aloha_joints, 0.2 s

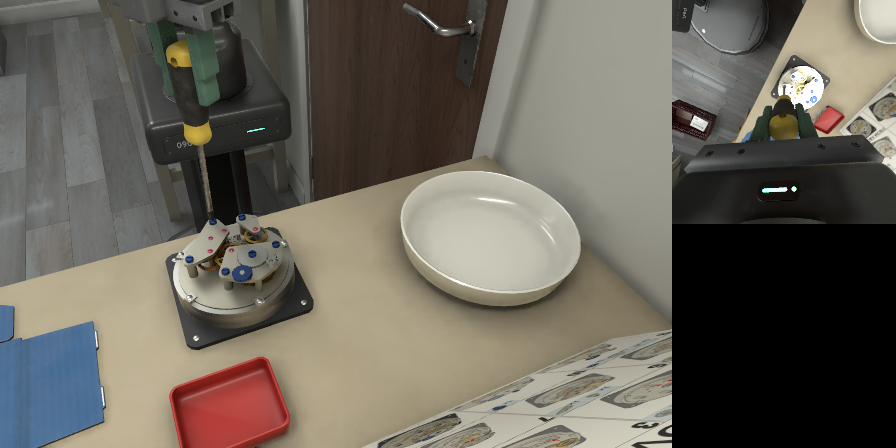R joints 0 20 86 0 74 -128, 494 -64 232, 1 0 -100, 79 61 1, 32. Torso joints 460. Camera 975 -101 485, -68 27 -69, 36 93 1
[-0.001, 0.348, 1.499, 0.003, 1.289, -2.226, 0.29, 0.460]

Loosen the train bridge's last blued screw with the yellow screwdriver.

[0.005, 0.347, 1.509, -0.003, 1.280, -2.658, 0.00, 0.460]
